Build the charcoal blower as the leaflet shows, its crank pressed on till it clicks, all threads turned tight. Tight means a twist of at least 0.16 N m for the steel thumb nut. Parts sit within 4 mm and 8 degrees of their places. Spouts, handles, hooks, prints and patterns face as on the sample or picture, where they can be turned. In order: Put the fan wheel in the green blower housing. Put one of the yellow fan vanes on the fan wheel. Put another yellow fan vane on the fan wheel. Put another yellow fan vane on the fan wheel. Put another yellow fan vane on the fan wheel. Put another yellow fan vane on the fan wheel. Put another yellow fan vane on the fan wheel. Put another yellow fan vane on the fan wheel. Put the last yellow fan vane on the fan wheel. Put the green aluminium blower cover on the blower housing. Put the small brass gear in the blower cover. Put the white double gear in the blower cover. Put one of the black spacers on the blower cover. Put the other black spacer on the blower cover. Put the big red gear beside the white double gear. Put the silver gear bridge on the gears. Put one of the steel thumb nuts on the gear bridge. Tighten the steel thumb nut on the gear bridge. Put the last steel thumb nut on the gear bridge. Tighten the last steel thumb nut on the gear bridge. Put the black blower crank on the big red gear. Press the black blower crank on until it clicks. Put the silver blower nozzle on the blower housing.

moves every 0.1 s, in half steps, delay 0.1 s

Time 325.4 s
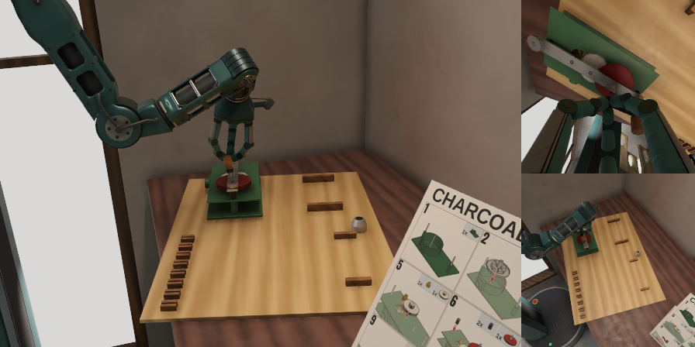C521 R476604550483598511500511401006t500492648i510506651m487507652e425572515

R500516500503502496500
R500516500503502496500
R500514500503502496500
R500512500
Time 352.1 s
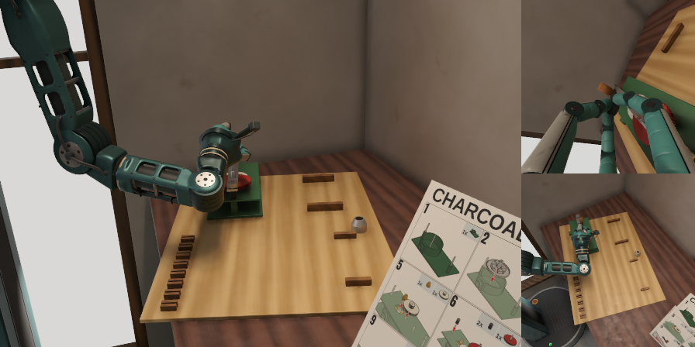C521 R477600551515523596498597478007t500498649i515509651m486508651e407583506

R500532500i483494491m517494491e498542502
Ri483494491m517494491e496532501
Ri483494491m517494491
Ri483494491m517494491
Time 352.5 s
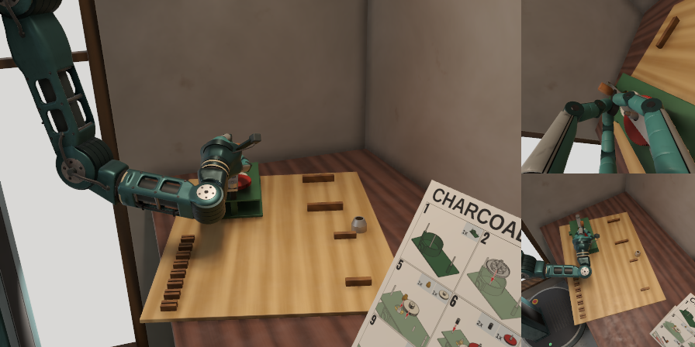C521 R477604551515523596498597477007t500498649i515509651m486508651e407590506

Ri483494491m517494491
Ri483494491m517494491
R500502500i483494491m517494491
R500502500502500498500i483494491m517494491
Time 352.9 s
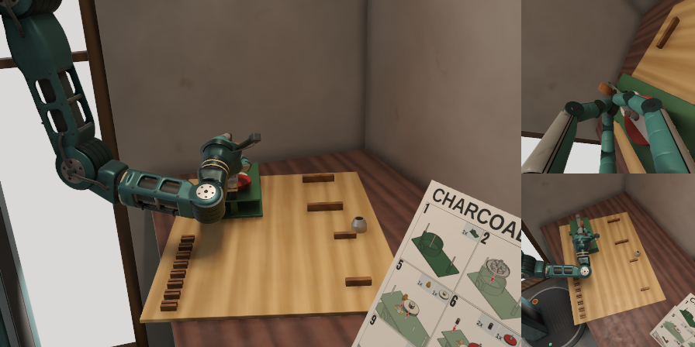C521 R477604551515523596498597477007t500498649i515509651m486508651e407590506

R500504500504500499500i483494491m517494491
R500508500508500500500t500502499i483494491m518494491
R500510500511500498500i483495491m518494491
R500512500513500496500i483495491m518494491
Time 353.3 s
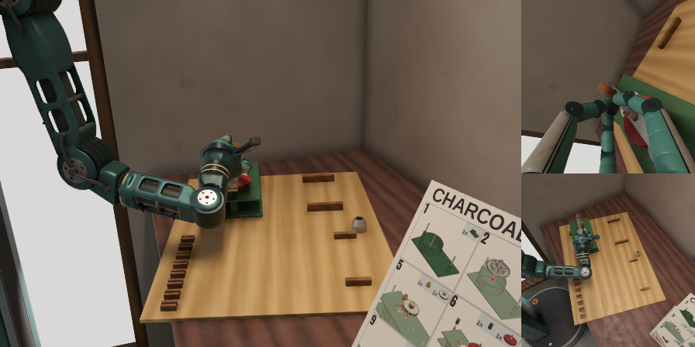C521 R477605551516517597499598483007t500498649i515509651m486508651e408589506

R500512500513500496500i482495491m518494491
R500510500511500498500i483495491m518494491
R500504500506500499500i483495491m518494491
Ri483495491m518494490
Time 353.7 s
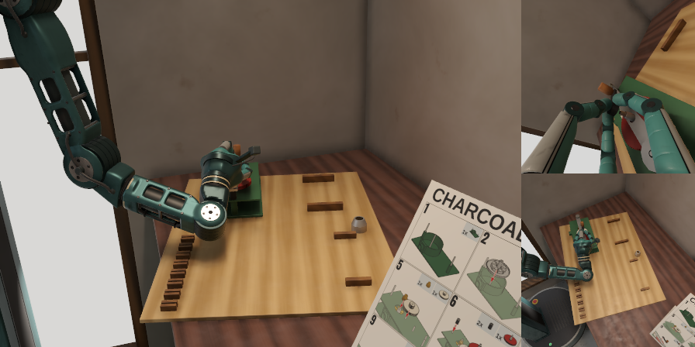C521 R477607551516510598501600490007t500498649i515508651m486508651e411589505

Ri483495491m518494490
Ri483495491m518494490
R500502500i483495491m517494491
Ri482495491m517494491
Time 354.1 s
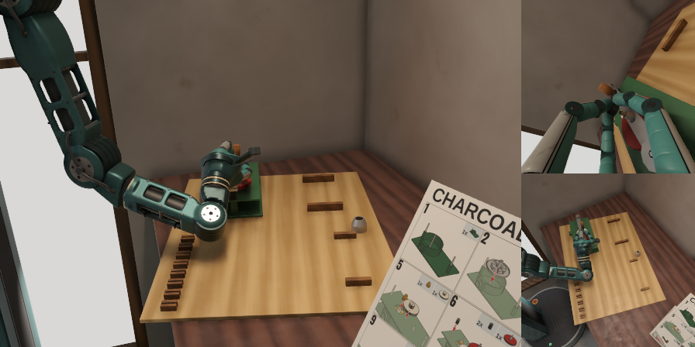C521 R477607551516510598501600490007t500498649i515509651m486508651e411589505

Ri482495491m517494491
Rt500501499i482495491m517494491
Ri483495491m517494491
R500502502i483495491m517494491
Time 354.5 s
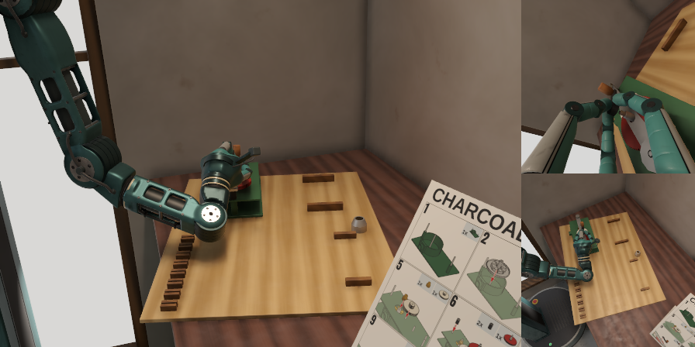C521 R477607551516510598501600490007t500498649i515508651m486508651e411589505

R498506502i482495491m517494491
R498510502i482495491m517494491
R498510500i483495491m517494491
R500508500i483495491m517494491
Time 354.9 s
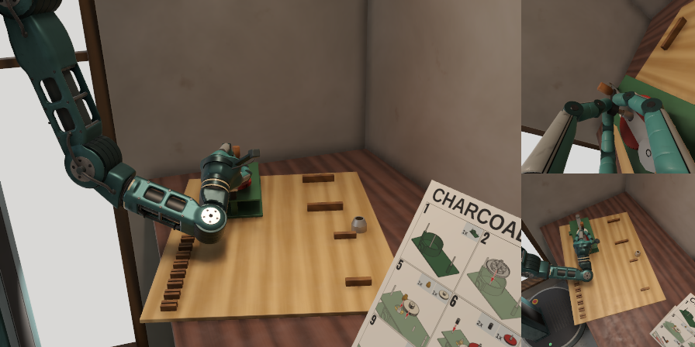C521 R477609551516510598501600490007t500497649i515508651m486508651e411589505

R500508500i483495491m517494491
R500508500i483495491m517494491
R500506500i483495491m517494491
Ri483495492m517494491
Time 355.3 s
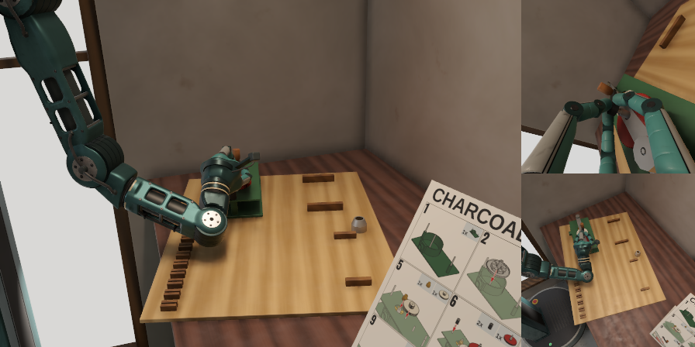C521 R477610551516509598501600490007t500497649i515508651m486508651e413588505

Ri483495491m517494491
R500500500i482495491m517494491
Rt500501500i482495491m517494491
Ri482495491m517494491
Ri486496493m514495493
Rt500501500i494498498m506498498
Rt500500499i501500500m499500500
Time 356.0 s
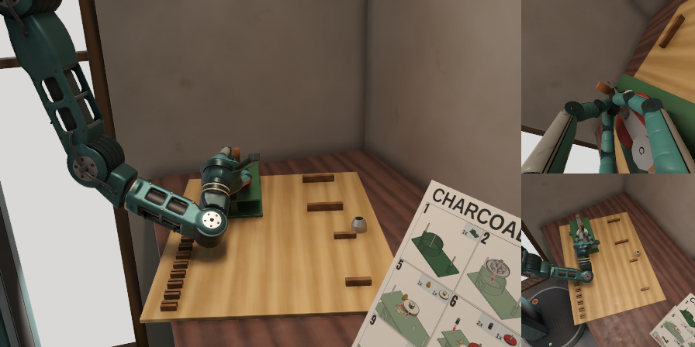C521 R477611551516510598501600490007t500497650i515509651m486508651e413588505

Rt500499500
Rt500497500i501501500m499501500
Rt500497500i501501499m499501499
Rt500493501i504502500m496502500
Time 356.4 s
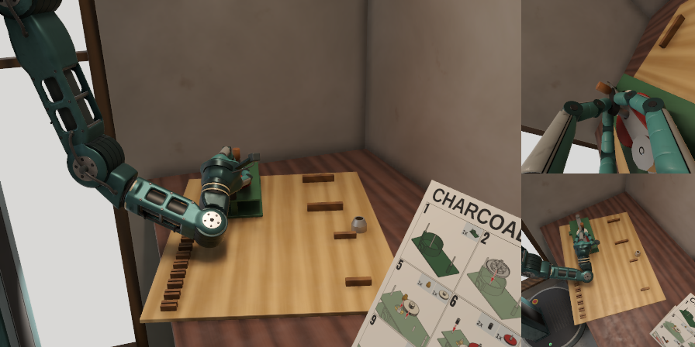C521 R477610551516510598501600490012t500495650i517510652m484509652e413588505

Rt500483502i509505500m491505500
Rt500484502i508504501m492504501
Rt500488502i504502501m496502501
Ri500500501m500500501
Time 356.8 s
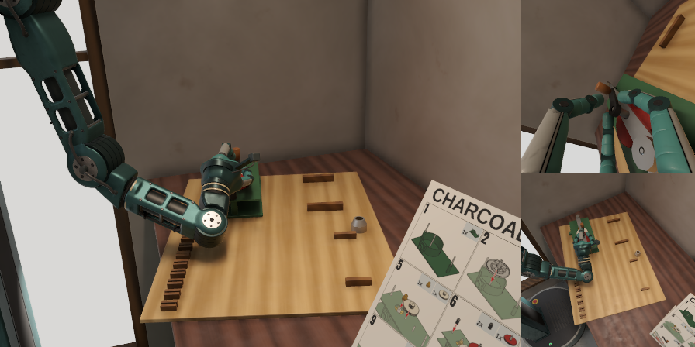C521 R477610551516510598501600490032t500481651i524514652m477513652e413588505

Rt500497501i498499501m503499501
Ri497498500
Rm502499500
hold
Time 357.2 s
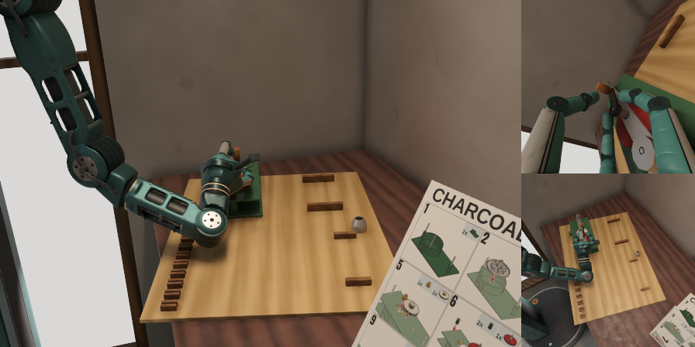C521 R477610551516510598501600490033t500475653i522513652m478512653e413588505

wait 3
R500492500
R500484500
R500474500
R498464500
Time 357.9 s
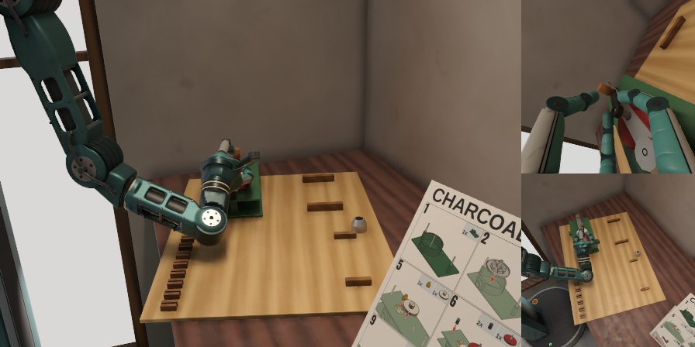C521 R477609551516510598501600490033t500475653i522513652m478512653e412589505

R500452500500500498500
R502446500499500496500
R505448505496502491500
R511456508491506484500
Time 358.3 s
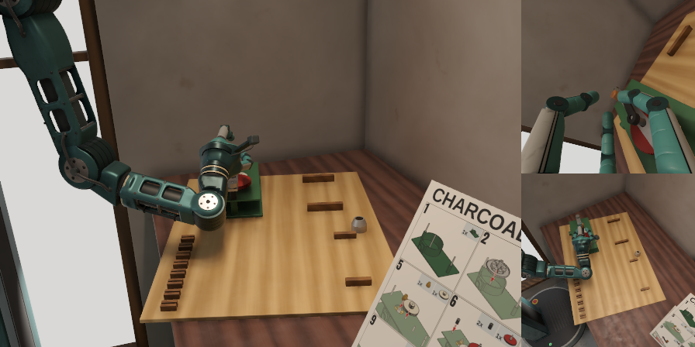C521 R477600551516510598502599489033t500475653i522513652m478512653e408589506

R516472513485508473500
R519486516478510463500
R525496519474510454500
R527504521471510448500
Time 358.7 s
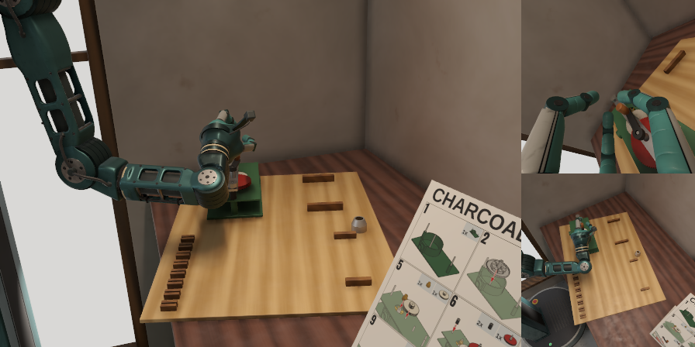C521 R480593553523517596519596478033t500475653i522513652m478512653e406590507

R529506522470510444500
R527504521470508442500
R525498521473506440500
R523496520475504438500
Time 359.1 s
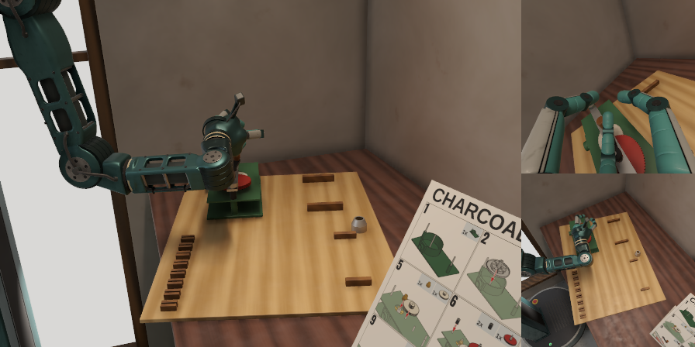C521 R487594558539525589551574457033t500475653i522513652m478512653e408589507

R521492520475502438500
R517488519477500439500
R514484521477496439500
R510484522477494439500
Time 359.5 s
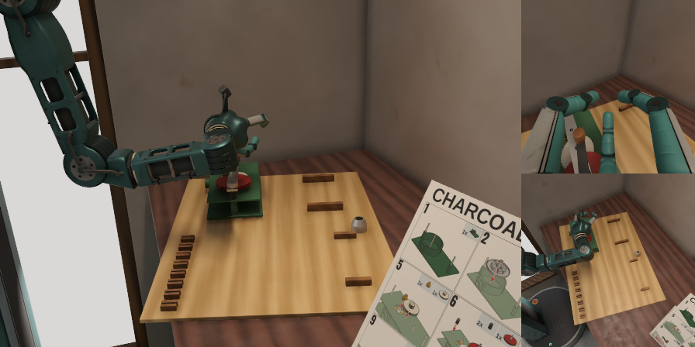C521 R491593562551520584576536445033t500475653i522513652m478512653e409589508

R508480524477492437500
R504480523479492437500
R500480524481490437500
R493480525481486439500
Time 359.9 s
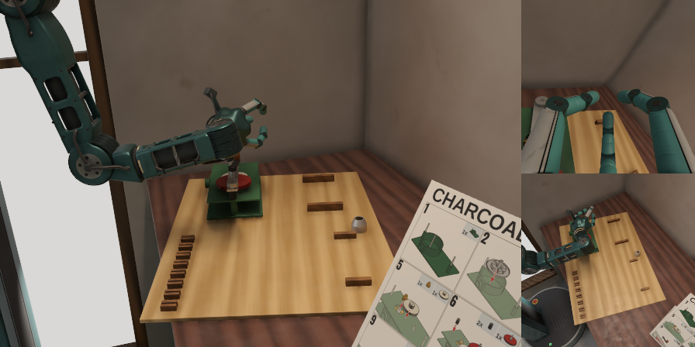C521 R493589567553510584584490447033t500475653i522513652m478512653e412589509

R491480525481484439500
R489482526481482439500
R485486526481482439500
R481486525480480441500
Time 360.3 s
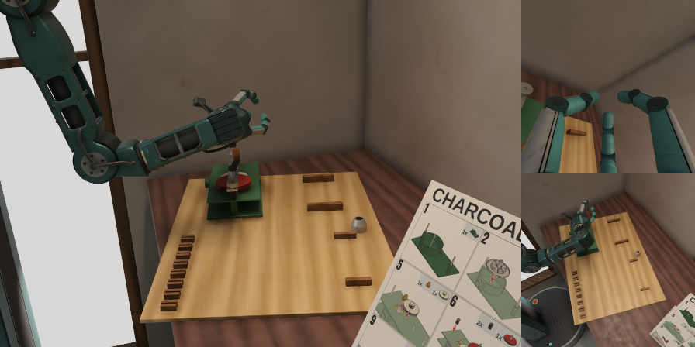C521 R491584573544498590573443463033t500475653i522513652m478512653e414588511

R479488525480478441500
R477490524478476441500
R474496522478474441500
R474498520480472443500
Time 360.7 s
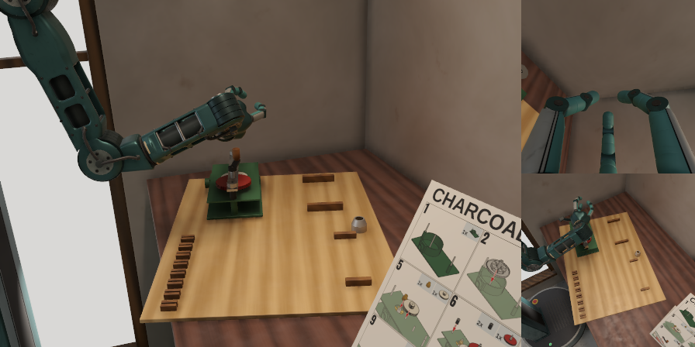C521 R486582578530496595550415481033t500475653i522513652m478512653e415588512

R472502517480470445500
R473504515478470445500
R473508511478470445500
R474510509477468447500
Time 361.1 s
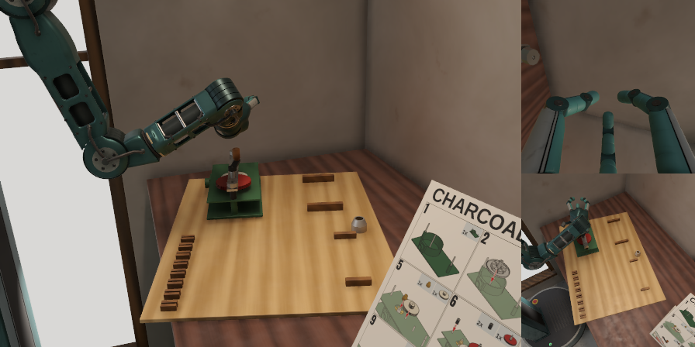C521 R479583582506505600508400504033t500475653i522513652m478512653e417587514

R475514505475466449500
R478516500473466448500
R478518496473466450500
R481518492472464452500
